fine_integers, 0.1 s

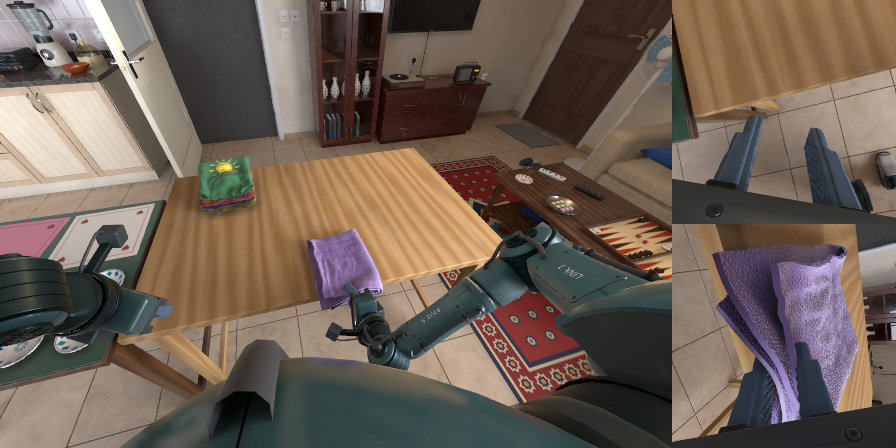R 419 -140 813, 91 7 -42, 42 0 91, 18. L 377 227 1004, 43 1 -90, -44 -87 -22, 36. Base. Head -15 45. Camera 108 -21 1395, 68 -18 -71, -26 -97 0
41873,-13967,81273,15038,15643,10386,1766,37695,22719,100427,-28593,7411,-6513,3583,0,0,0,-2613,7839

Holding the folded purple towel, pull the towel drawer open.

41854,-13967,81232,15046,15689,10337,927,37694,22692,100442,-28593,7411,-6511,3583,12,-27,1,-2617,7838
